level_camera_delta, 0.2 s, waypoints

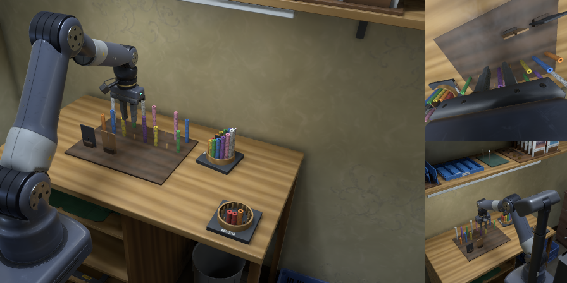R -256 683 1161, 0 100 -1, -89 1 46, 28. Base. Camera 831, 3 55 83, 100 -5 0

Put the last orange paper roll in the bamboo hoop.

R462499539501486501500 B500500500
